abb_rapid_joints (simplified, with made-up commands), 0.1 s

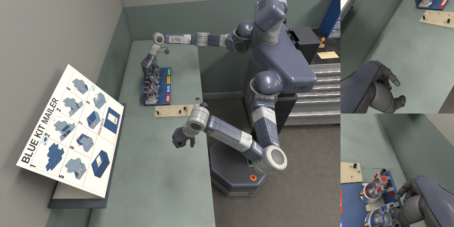R joints 38 76 -63 59 85 -71 -33, 646 -210 159, 2 4 -100, 69 73 4, 6, tips 16 33 124, 16 63 125, 7 44 74, -10 41 65, -21 40 59. L joints 78 87 -63 96 92 -96 -7, 419 372 241, -24 11 -96, -88 40 26, 12, tips 15 -27 124, 15 -65 125, 7 -43 74, -10 -40 66, -22 -39 60. Torso joints 591. Base. Camera 410 880 1074, 8 -64 -77, -100 -2 -9
T_ROB_R: MoveAbsJ [37.8,75.7,-63.1,59.1,84.8,-71.1,-32.8], v10, fine, tool0;
T_ROB_R: g_MoveTo 5.9;
T_ROB_R: Set_thumb [16.1,32.7,123.9];
T_ROB_R: Set_index [15.6,63.4,124.7];
T_ROB_R: Set_middle [6.5,43.9,73.9];
T_ROB_R: Set_ring [-9.7,41.1,65.2];
T_ROB_R: Set_little [-21.5,39.6,58.9];
T_ROB_L: MoveAbsJ [78.3,86.6,-62.9,96.4,92.3,-95.6,-6.6], v10, fine, tool0;
T_ROB_L: g_MoveTo 12.0;
T_ROB_L: Set_thumb [14.9,-27.3,124.0];
T_ROB_L: Set_index [15.5,-65.5,125.1];
T_ROB_L: Set_middle [6.6,-43.2,73.9];
T_ROB_L: Set_ring [-9.7,-40.2,65.8];
T_ROB_L: Set_little [-21.5,-38.9,59.6];
Set_torso [591.1];
Set_base [0.0,0.0,0.0];

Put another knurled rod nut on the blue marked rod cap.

T_ROB_R: g_MoveTo 3.0;
T_ROB_R: Set_thumb [4.1,35.7,123.9];
T_ROB_R: Set_index [26.6,60.4,124.7];
T_ROB_R: Set_middle [6.5,43.8,73.0];
T_ROB_R: Set_ring [-9.7,41.0,64.7];
T_ROB_R: Set_little [-21.3,39.6,59.0];
T_ROB_L: g_MoveTo 11.7;
T_ROB_L: Set_thumb [14.7,-27.2,124.0];
T_ROB_L: Set_index [14.5,-65.6,124.8];
T_ROB_L: Set_middle [6.5,-43.2,73.9];
T_ROB_L: Set_ring [-9.8,-40.3,65.9];
T_ROB_L: Set_little [-21.3,-38.8,59.6];
